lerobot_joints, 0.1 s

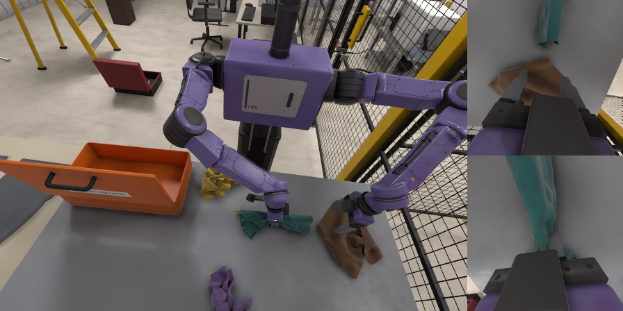R joints 95 1 55 91 -70 -52 10, 408 86 870, 1 18 -98, 100 -1 0, 19. L joints 136 70 22 120 -59 -62 -40, 406 288 953, 0 -26 -97, -100 0 0, 70. Torso joints 837. Base. Camera 748 -62 1657, -62 -5 -78, -14 99 4
{"right_j1.pos": 95.3, "right_j2.pos": 1.2, "right_j3.pos": 55.4, "right_j4.pos": 91.2, "right_j5.pos": -70.2, "right_j6.pos": -52.4, "right_j7.pos": 10.5, "right_grip.pos": 20, "left_j1.pos": 135.6, "left_j2.pos": 70.3, "left_j3.pos": 21.8, "left_j4.pos": 120.4, "left_j5.pos": -58.6, "left_j6.pos": -62.2, "left_j7.pos": -39.6, "left_grip.pos": 74, "t1.pos": 836.5, "forward.pos": 0.0, "left.pos": 0.0, "turn_left.pos": 0.0}

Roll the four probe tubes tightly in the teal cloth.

{"right_j1.pos": 96.6, "right_j2.pos": 0.0, "right_j3.pos": 55.6, "right_j4.pos": 90.8, "right_j5.pos": -67.7, "right_j6.pos": -55.2, "right_j7.pos": 11.3, "right_grip.pos": 11, "left_j1.pos": 135.7, "left_j2.pos": 70.4, "left_j3.pos": 21.8, "left_j4.pos": 120.5, "left_j5.pos": -58.7, "left_j6.pos": -62.3, "left_j7.pos": -39.5, "left_grip.pos": 74, "t1.pos": 836.6, "forward.pos": 0.0, "left.pos": 0.0, "turn_left.pos": 0.0}
